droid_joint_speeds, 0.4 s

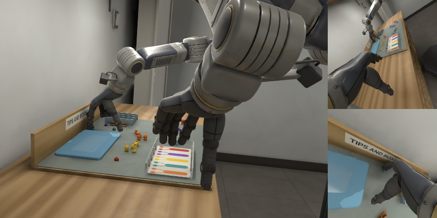R joints 15 81 -96 60 55 -73 72, 635 -103 33, -15 -2 -99, 93 -34 -13, 96, tips 15 -12 123, 24 106 124, 7 106 125, -10 40 66, -21 39 60. L joints 15 107 113 91 -95 -115 -165, 350 393 145, 8 -18 -98, -40 89 -20, 96, tips 15 12 123, 21 -106 124, 4 -106 125, -13 -107 122, -28 -104 102. Torso joints 508. Base. Camera 352 852 313, 10 -97 -21, -99 -11 8

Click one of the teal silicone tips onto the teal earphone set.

[0.09, 0.01, -0.07, 0.32, -0.04, -0.09, 0.22, 0.00, 0.000, 0.000, 0.000, 0.000, 0.000, 0.000, -0.003, 0.001, 0.000, 0.000, 0.000, 0.000, 0.000, 0.000, 0.000, 0.00, 0.00, 0.00, 0.00, 0.00, 0.00, 0.00, 0.00, 0.000, 0.000, 0.000, 0.000, 0.000, 0.000, 0.000, 0.000, 0.000, 0.000, 0.000, 0.000, 0.000, 0.000, 0.000, 0.000, 0.000, 0.000, 0.000]
